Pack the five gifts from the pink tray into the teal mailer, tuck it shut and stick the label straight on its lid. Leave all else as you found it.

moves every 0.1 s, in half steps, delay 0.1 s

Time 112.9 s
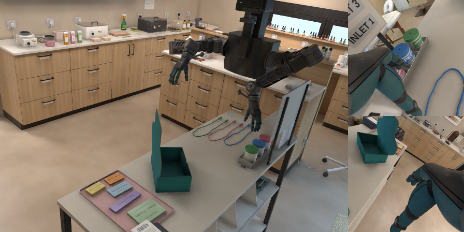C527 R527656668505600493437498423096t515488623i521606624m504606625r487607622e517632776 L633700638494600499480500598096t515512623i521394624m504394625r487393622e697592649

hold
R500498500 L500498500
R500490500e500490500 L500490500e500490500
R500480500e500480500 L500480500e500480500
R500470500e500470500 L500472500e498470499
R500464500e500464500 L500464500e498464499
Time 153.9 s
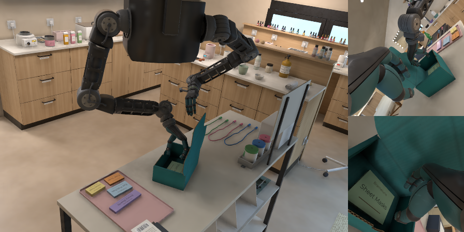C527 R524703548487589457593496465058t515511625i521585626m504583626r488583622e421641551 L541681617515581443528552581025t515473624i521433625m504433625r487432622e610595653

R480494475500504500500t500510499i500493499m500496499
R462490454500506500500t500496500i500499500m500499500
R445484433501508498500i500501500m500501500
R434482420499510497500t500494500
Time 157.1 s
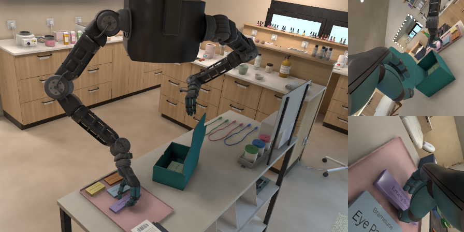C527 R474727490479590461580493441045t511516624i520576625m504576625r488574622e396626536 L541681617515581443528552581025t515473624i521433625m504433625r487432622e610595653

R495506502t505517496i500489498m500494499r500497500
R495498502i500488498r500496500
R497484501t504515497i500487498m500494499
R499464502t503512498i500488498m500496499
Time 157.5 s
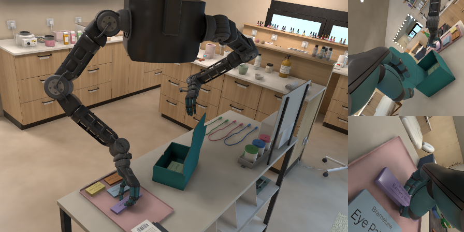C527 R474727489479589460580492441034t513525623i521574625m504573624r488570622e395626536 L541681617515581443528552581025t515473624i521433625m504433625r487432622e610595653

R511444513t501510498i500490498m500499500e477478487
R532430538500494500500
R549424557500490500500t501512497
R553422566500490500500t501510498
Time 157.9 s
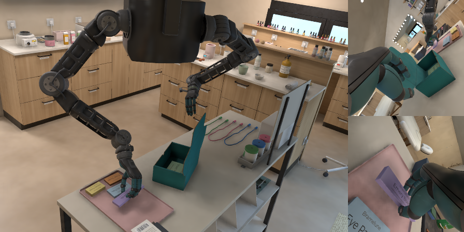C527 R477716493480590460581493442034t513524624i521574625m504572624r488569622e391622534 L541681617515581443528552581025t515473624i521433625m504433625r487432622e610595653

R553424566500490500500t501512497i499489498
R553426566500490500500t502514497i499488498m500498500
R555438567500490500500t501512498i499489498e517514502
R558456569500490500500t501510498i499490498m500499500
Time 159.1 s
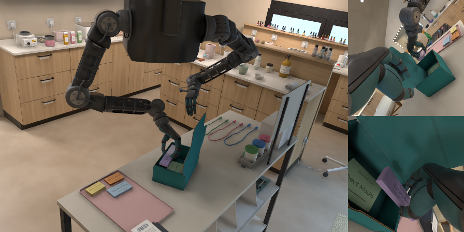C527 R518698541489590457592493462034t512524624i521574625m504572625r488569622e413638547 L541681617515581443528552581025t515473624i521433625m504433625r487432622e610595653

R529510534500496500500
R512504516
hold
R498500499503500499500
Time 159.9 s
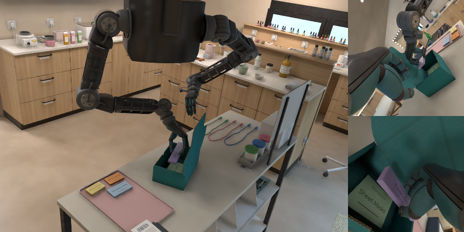C527 R525700550491590457594493465034t512524624i521574625m505572625r488569622e420641551 L541681617515581443528552581025t515473624i521433625m504433625r487432622e610595653

R505558498
R505570498e522504501
R504576497t502511498i500490498e527506501
R504570497t502513497i500489498m500498500e525506505
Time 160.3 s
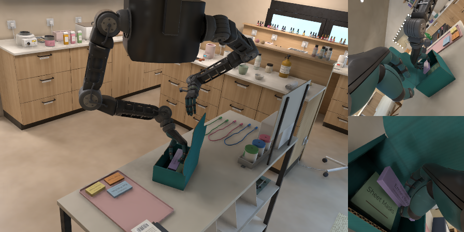C527 R526711549491590457594493465034t512524624i521574625m505572625r488569622e423642552 L541681617515581443528552581025t515473624i521433625m504433625r487432622e610595653

R502554501t502515496i500488497m500498499e519504506
R501534503t501512497i499490498
R500516500t500504500i499497500m500499500
Rt500499500i500501500m500501501r500501500
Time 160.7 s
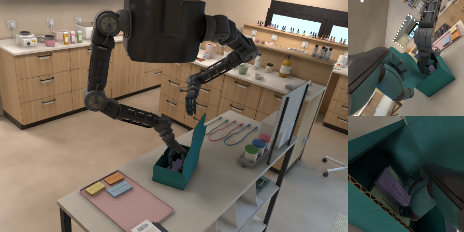C527 R526723549491590457594493465034t512524623i522573625m504572624r488569622e428643553 L541681617515581443528552581025t515473624i521433625m504433625r487432622e610595653

Rt500497500i500504500m501504501r500504500
Rt500496500i500506500m501506501r500506500
Rt502492500i500506500m500509501r500510500
Rt504491500i500507500
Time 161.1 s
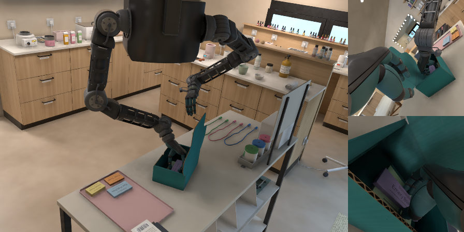C527 R526723549492590457594492466039t511521624i521575625m505575625r488572622e428643553 L541681617515581443528552581025t515473624i521433625m504433625r487432622e610595653

Rt505491501i500506500m499502501
Rt506492501i500502500
Rt506493501i500498500m500499500
Rt507494501i500497500
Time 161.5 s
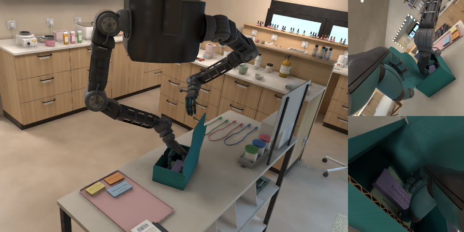C527 R527723549491590457594493466051t512515624i521582625m504580626r488580622e428643553 L541681617515581443528552581025t515473624i521433625m504433625r487432622e610595653

R495506502t507494501
hold
Rt507495501
Rt508496501
hold
R495502502t508496500
R495488502t509497500
R495466502
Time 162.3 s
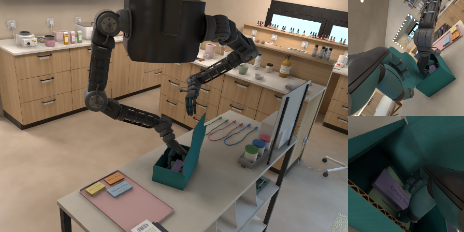C527 R527723549491590457594493466052t514513625i521580625m504579625r488580622e428643553 L541681617515581443528552581025t515473624i521433625m504433625r487432622e610595653

R495430502t500501500
R491406500t495494500i500509500m500510500r500510500e464492487
R478408490498502499500t494494500e460488482
R461422476499506502500e452484483
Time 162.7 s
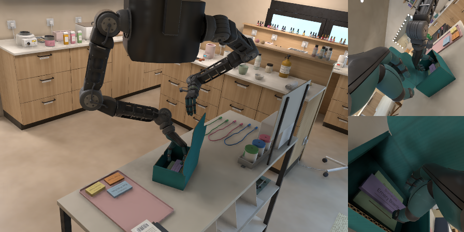C527 R525710549491590457594493465057t519510625i521582625m504581625r488582622e422642552 L541681617515581443528552581025t515473624i521433625m504433625r487432622e610595653

R438442459499512502500e440478481
R424460447500514500500i500501500
R416474440500514500500
R416484440499516502500
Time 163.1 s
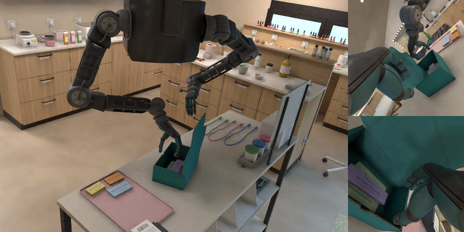C527 R513697541488590458591493459069t516504625i521589625m504589625r488590622e409637547 L541681617515581443528552581025t515473624i521433625m504433625r487432622e610595653

R420502442499516502500
R422520443499516502500e449464481
R423536444499516502500e456466480
R423548444500516500500
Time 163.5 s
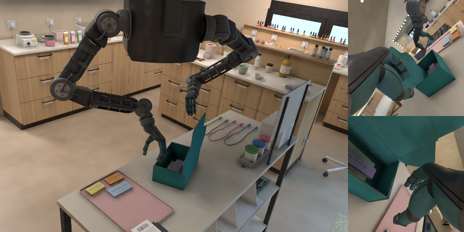C527 R495697529482590460586494449070t515504625i521589625m504589625r488590622e396629544 L541681617515581443528552581025t515473624i521433625m504433625r487432622e610595653

R425554445500516500500
R423556444500516500500
R423554444500516500500
R428550449502514501500
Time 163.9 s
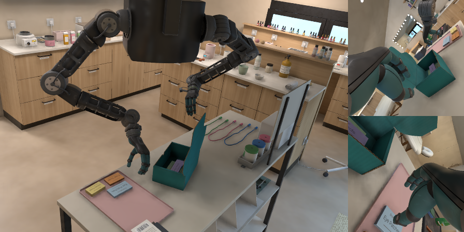C527 R478708517478590462579494439070t515504625i521589625m504589625r488590622e388623542 L541681617515581443528552581025t515473624i521433625m504433625r487432622e610595653

R444542460501510503500e490488490
R463528473500508500500e496494491
R483514486
R493504496
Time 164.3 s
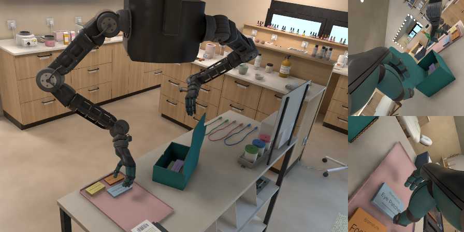C527 R466717508474590464574494433070t515504625i521589625m504589625r488590622e386620540 L541681617515581443528552581025t515473624i521433625m504433625r487432622e610595653

hold
hold
R500518496t500501500i500499500m500499500r500499500
R499534493t500506500i500496500m500498500
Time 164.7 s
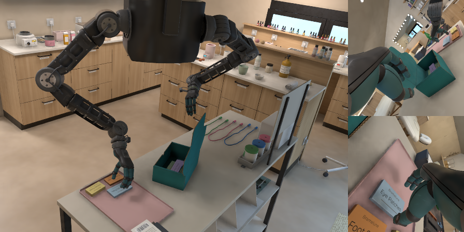C527 R465718508474590465573494432070t515504625i521589625m504589625r488590622e385620540 L541681617515581443528552581025t515473624i521433625m504433625r487432622e610595653

R499536493t500502500i500498500m500499500
R497528496t500506500i500496500m500497500r500498500
R500522500t500502500i500498500m500499500
R500518500t499503500i500496500m500495500r500495500
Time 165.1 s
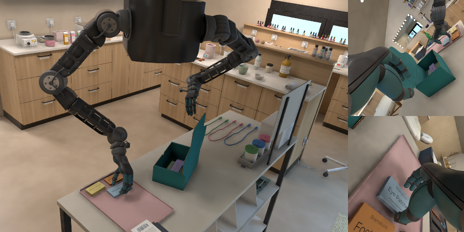C527 R464725507474590465573494432062t516509625i521585625m504587625r488588622e388623541 L541681617515581443528552581025t515473624i521433625m504433625r487432622e610595653

R500514500t500503500i500497500m500498500r500495500
R498512499t501511499i500493500m500496500
Rt502513499i500493500m500497500r500494500
Rt504520498i500490499m500494499
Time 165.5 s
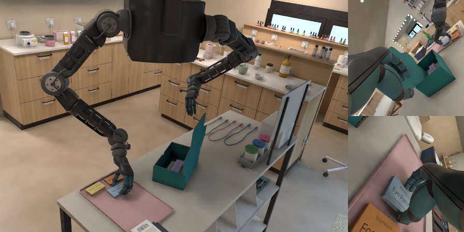C527 R465726507474590465573495432055t512512624i521581625m504583625r488583622e390624542 L541681617515581443528552581025t515473624i521433625m504433625r487432622e610595653

Rt504519498i500488499m500494499r500495500
R496500500t504520497i500486498m500494499r500495500
R496490500
R498472499i499485498m500494500r500497500
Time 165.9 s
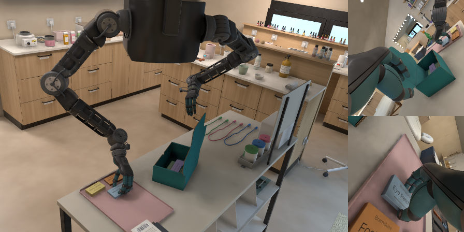C527 R464726507474590465573494432049t513516624i521580625m504579625r488576622e390624542 L541681617515581443528552581025t515473624i521433625m504433625r487432622e610595653

R504456505500498500500
R520444527499494502500e485482494
R538438555500490500500
R547436567500486500500
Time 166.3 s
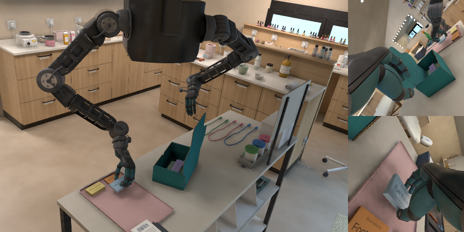C527 R467716511475590464575494434048t513516624i521580625m504578625r488574622e386621541 L541681617515581443528552581025t515473624i521433625m504433625r487432622e610595653

R546436569500486500500
R550438566500486500500
R555444567500486500500t501519497i500484498m501498499
R560456561500486500500e524526511
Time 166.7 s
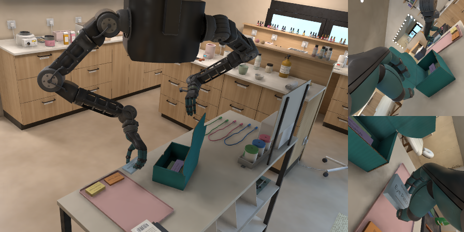C527 R478702525479590461582494443048t513516624i521580625m504577625r488574622e386621543 L541681617515581443528552581025t515473624i521433625m504433625r487432622e610595653

R568470555500486500500e538534510
R580484549500486500500e552542513
R589496546500486500500e564548517
R593506542500486500500e571548516
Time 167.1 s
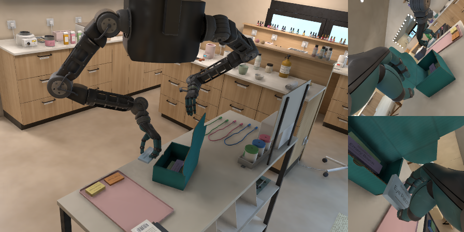C527 R494697537483590459587494452048t512516624i522580625m505578625r488574622e393628546 L541681617515581443528552581025t515473624i521433625m504433625r487432622e610595653

R594508540500486500500e575544516
R596508541500486500500e578538516
R591508541500486500500e578532516
R576506533501488498500
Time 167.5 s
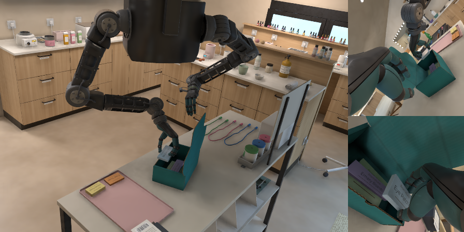C527 R515698545487590457592495461048t512516624i522580625m505578625r488574622e410638550 L541681617515581443528552581025t515473624i521433625m504433625r487432622e610595653

R554504523501492498500
R527502513
hold
hold
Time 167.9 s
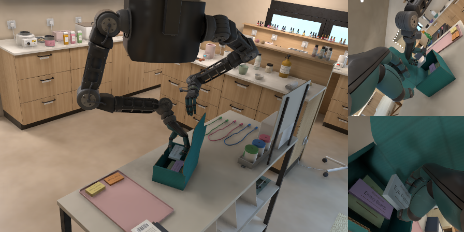C527 R525699550490590457594494465048t512516624i522580625m505578625r488574622e420641552 L541681617515581443528552581025t515473624i521433625m504433625r487432622e610595653

hold
R501536498
R504572497
R505584498t504519497i498484498e524506502
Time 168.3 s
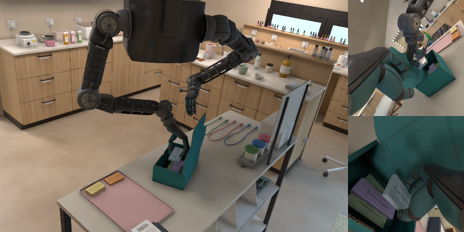C527 R525705549490590457594494465048t512516624i522580625m505578625r488574622e421641552 L541681617515581443528552581025t515473624i521433625m504433625r487432622e610595653

R505576498
R504556497
R500536500t502514498i499488499
R500518500t500505500i500496500m500499500
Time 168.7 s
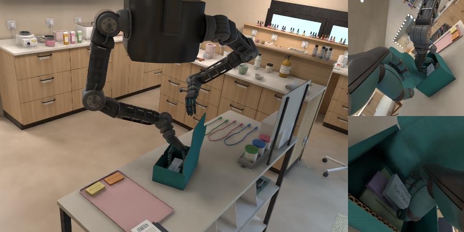C527 R526719549490590457594494465048t513516624i521580626m504578625r488574622e426643553 L541681617515581443528552581025t515473624i521433625m504433625r487432622e610595653

Rt499499500i500501500m500501500r500501500
Rt500497500i500503500m500504501r500504500
Rt500496500i500505500m500506501r500506500
Rt501491500i500508500m500511501r500512500
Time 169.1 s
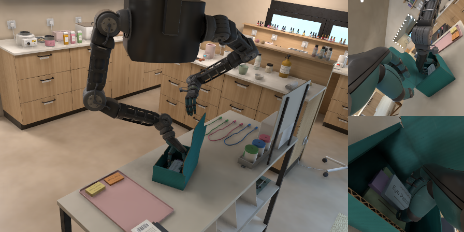C527 R526720549490590457594494465053t513513624i522583626m504580625r488576622e427643554 L541681617515581443528552581025t515473624i521433625m504433625r487432622e610595653

Rt501493500i500503500m500508500
Rt501496500m500503500
Rt501499500
Rt501500500
Rm500499500
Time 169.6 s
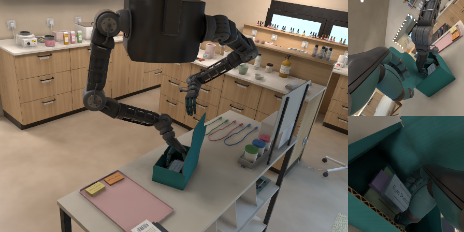C527 R526720549490590457594494465066t515506624i522587626m504587626r488587622e427643554 L541681617515581443528552581025t515473624i521433625m504433625r487432622e610595653

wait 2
R500484500
R499462502t500504500i499497500m500496500r500496500
R495432502
R487412499e467492486
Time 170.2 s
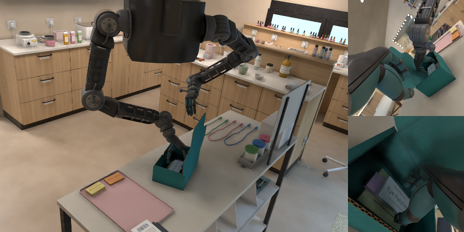C527 R526715549490590457594494465062t515508624i521585626m504585626r488585622e425642554 L541681617515581443528552581025t515473624i521433625m504433625r487432622e610595653

R464422487500502500500t500503500i500500499e454486479
R441446470499506502500t501509499i500496499m500497499
R418470457499508502500t500503500i500499500m500498500
R406484451500510500500t500498500m499500500
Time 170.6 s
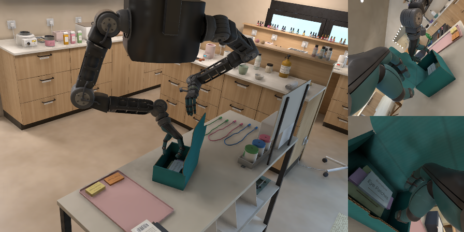C527 R516700545489590458593494463052t515515624i521582625m504582625r488583622e415639550 L541681617515581443528552581025t515473624i521433625m504433625r487432622e610595653

R402492446500510500500m500501500e415454472
R404494447498508499500m500501500e421448470
R405502445498510499500e425446475
R404510447500510500500e433444481
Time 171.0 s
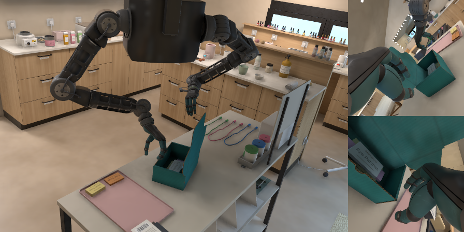C527 R495698534486590458590494457057t515511624i521583626m504582625r488583622e397630545 L541681617515581443529552581025t515473624i521433625m504433625r487432622e610595653

R404518450499510502500e441444483
R404526450499510502500
R407532449500510500500
R407534449500510500500
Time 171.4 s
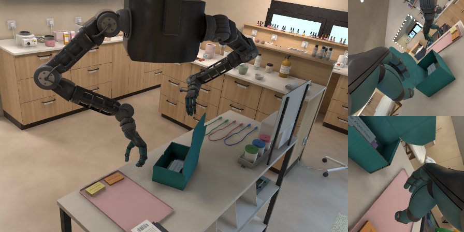C527 R474703523483590459587494450057t515511624i521583626m504583625r488583622e383618541 L541681617515581443528552581025t515473624i521433625m504433625r487432622e610595653

R407534449500510500500
R406536451500508500500
R407534449500508500500e476462489
R411532451500510500500e482468488
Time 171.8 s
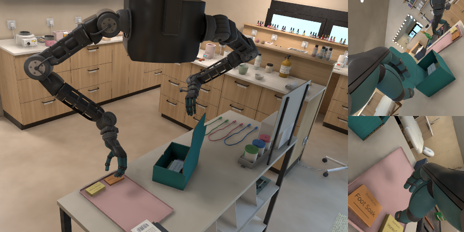C527 R454710513480590461583494445057t515511624i521583626m504583625r488583622e375608540 L541681617515581443528552581025t515473624i521433625m504433625r487432622e610595653

R426526459498508499500
R446520473500506500500
R471512486
hold
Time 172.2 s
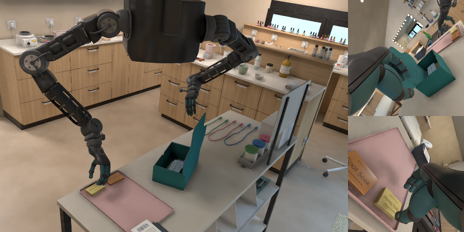C527 R440716505479590462580494440057t515511624i521583626m504583625r488583622e372603538 L541681617515581443528552581025t515473624i521433625m504433625r487432622e610595653

hold
hold
hold
R501518494t500501500r500499500
R500536488i500499500m500499500
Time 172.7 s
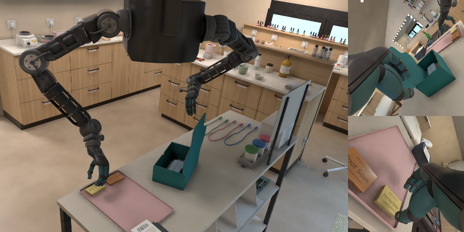C527 R439716505479590462580494440057t515511624i521583626m504583625r488583622e372602538 L541681617515581443528552581025t515473624i521433625m504433625r487432622e610595653

R500538491
R499532497t500504500i500496500m500496500r500496500
R500526500i500499500m500499500
R503522499t500509499i500496499m500498499r500496500
